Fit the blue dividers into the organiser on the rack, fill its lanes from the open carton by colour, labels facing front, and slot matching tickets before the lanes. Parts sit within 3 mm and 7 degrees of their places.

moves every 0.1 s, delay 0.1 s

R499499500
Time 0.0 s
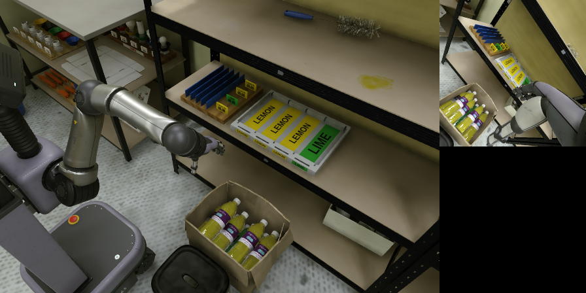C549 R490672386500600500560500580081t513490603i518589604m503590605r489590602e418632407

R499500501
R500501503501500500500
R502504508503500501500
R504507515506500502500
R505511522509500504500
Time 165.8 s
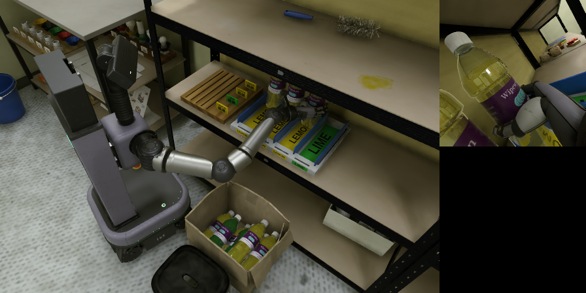C549 R598705490560504580580500440065t511503605i516582606m502579605r488580602e503727420

Rt502489499i501505499m501509500r501509500
Rt502487499i502506499m501506500r501505500
Rt501490499i503506498
Rt500498500i502503499
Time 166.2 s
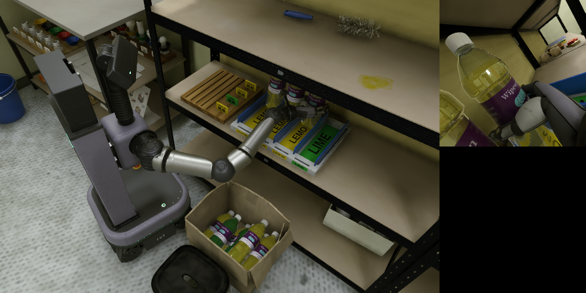C549 R598705490560504580580500440081t513492604i517589604m503587606r489587603e503727420

hold
Rt500501501m500501500r500501500
R500499499
R498498495
R495498490t500499500
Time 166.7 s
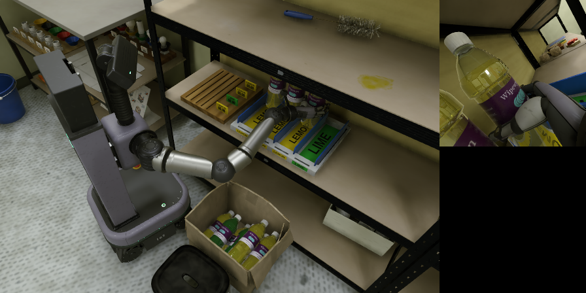C549 R598705490560504580580500440081t513492604i518589604m503587606r489588603e503727420

R487498482i500501500
R480498473
R478498473i499500500
R484498481i500498501
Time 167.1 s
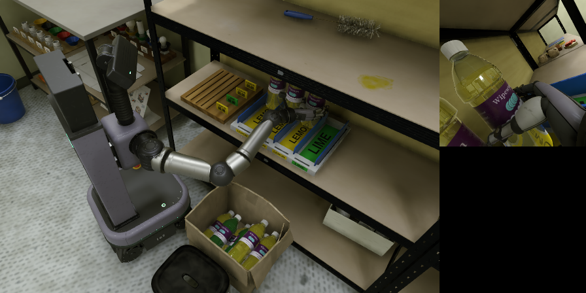C549 R595705486560504580580500440081t513491604i518589604m503587606r489588603e501727414

hold
hold
R499499499
hold
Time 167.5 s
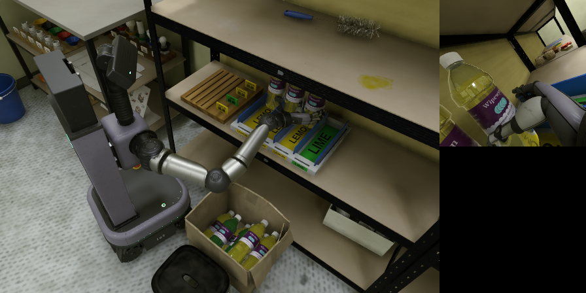C549 R592705481560504580580500440081t513491604i518587605m503587606r489588603e498727408

R498499499499500501500
R491499493498501503500e496501492
R481499484495501506500e490500482
R467499472492502511500
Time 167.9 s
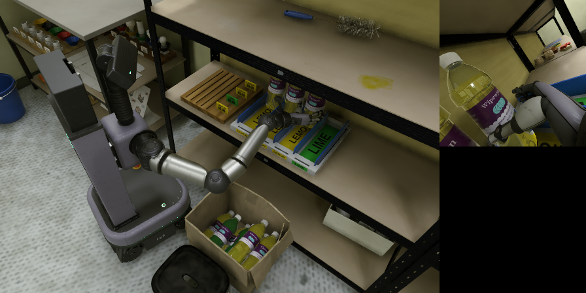C549 R590705480561506579579500439081t513491604i518587605m503587606r489588603e498726408

R456501462489503516500
R448502456487503519500
R445504454486503520500
R445507454486502521500
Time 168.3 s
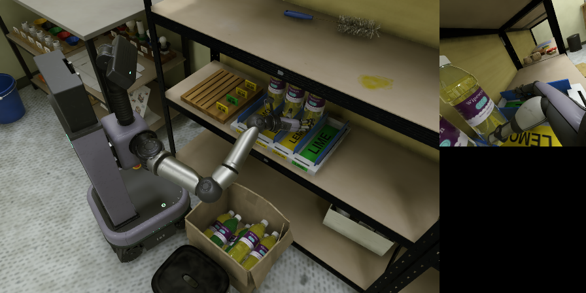C549 R575706465560528575576507436081t513491604i518587605m503587606r489588603e489725394

R446512454487501521500
R448518455489499522500
R450525455491498523500
R454531457494497524500
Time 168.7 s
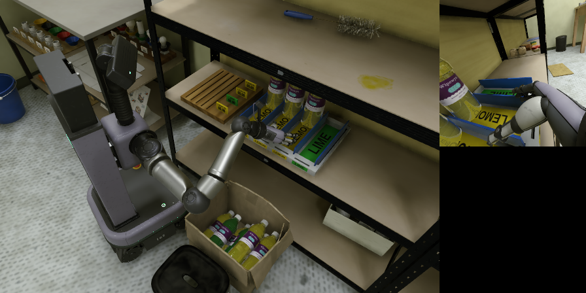C549 R560711452553548570574515434081t513491604i518587605m503587606r489588603e481725387

R456537459496495524500
R460543461498494524500
R462547463499493523500
R465550465498493522500
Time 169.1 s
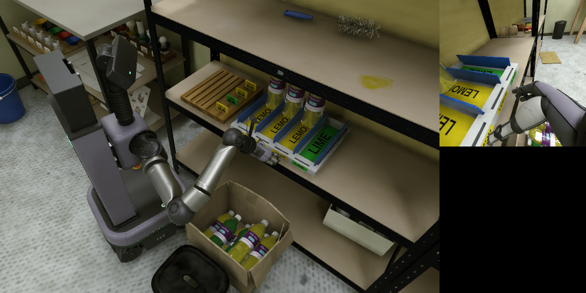C549 R544726438532564570570533437081t513491604i518587605m503587606r489588603e465728377

R466552466497492521500e459502484
R468553467495491520500e462500488
R468554467493490519500e464498490
R469555468491489517500
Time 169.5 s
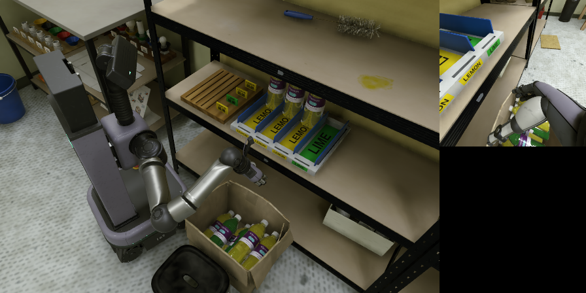C549 R533743427511572569567546442081t513491604i518587605m503587606r489588603e452729372

R470556469489488516500
R471557470486486514500
R472557471485485513500
R472557472483485512500
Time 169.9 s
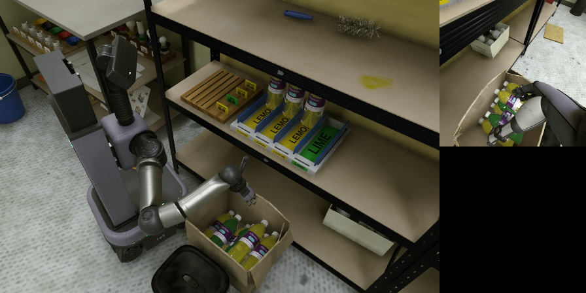C549 R523762416489580559567550445081t513491604i518587605m503587606r489588603e444729371

R473556473483485512500e487493498
R476549477485487510500e491492499
R481539481489490508500e495491500
R488524488493494505500e498496500
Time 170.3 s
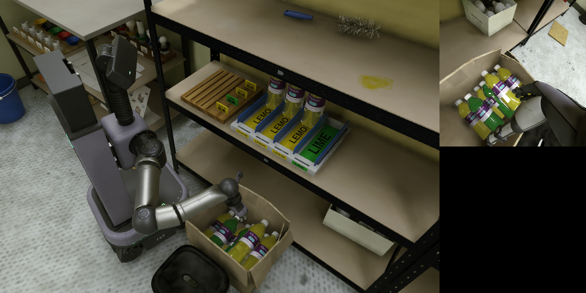C549 R514778408471586542570549447081t513491604i518587605m503587606r489588603e441727370

Re499498500
hold
hold
hold
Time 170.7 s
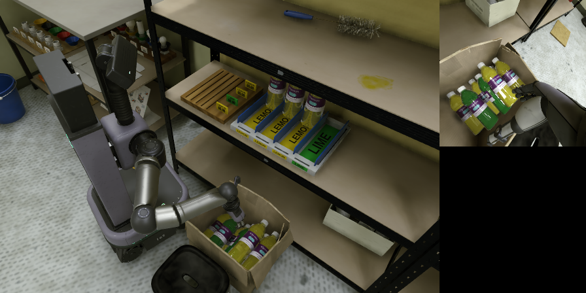C549 R513781406468587538570549448081t513491604i518587605m503587606r489588603e440727370

R506507505500501497500t500503501i500496501m500497500r500497500
R514516509500502494500t500511501i500488501m500489500r500489500
R524528515499504489500t500512501i500489500m500489500
R533537520499505485500t500511500i500491499m500489500r500490499
R538544524499506483500t500508499i500492499m500490499r500490499
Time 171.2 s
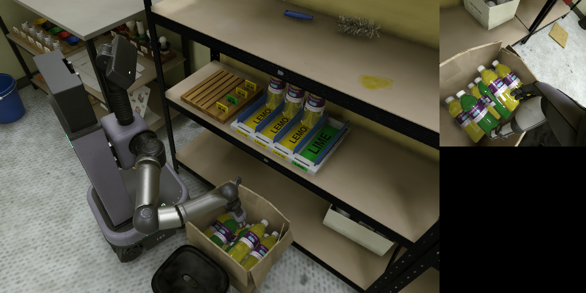C549 R518787409476589539572543445062t513502605i518575606m503577606r489578603e445728371

R540547525500507482500t500503500i500496500m500495500r500496500
R540548525500507482500t500504500i500496500m500495500r500495500
R540549524501506482500t500504500m500499500
R540549522501505483500t500514499i500493500m500497500
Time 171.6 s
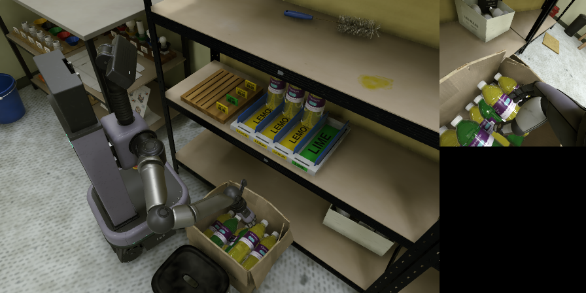C549 R529800415493592539574531441051t513507605i518570605m503571605r489572602e454730373

R540550520503503484500t500501500i500499500m500499500
R539550515504500487500t500499500
R537549509506497490500
R531543504506495493500
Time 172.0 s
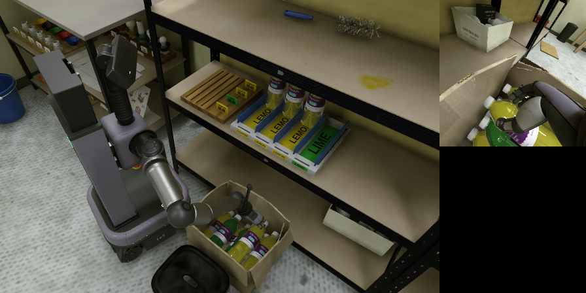C549 R544819423512590542577519439044t513511605i518568605m503568605r489569602e474732382

R524534501506495496500
R514522500
hold
hold
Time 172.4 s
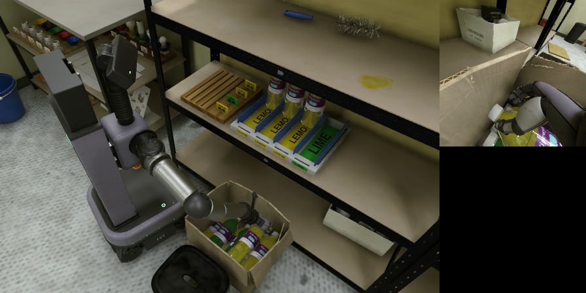C549 R552829423514587548580519443045t513511605i518568605m503568605r489569602e482733388

hold
hold
hold
R501508503499499498500
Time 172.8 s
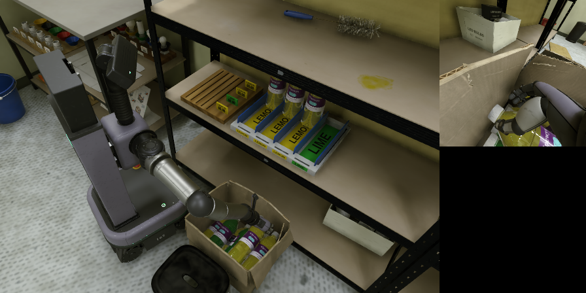C549 R552830423514586549580519444045t513511605i518568605m503568605r489569602e483733389

R501516506499499497500
R500522507
R499521507499500498500
R498520505
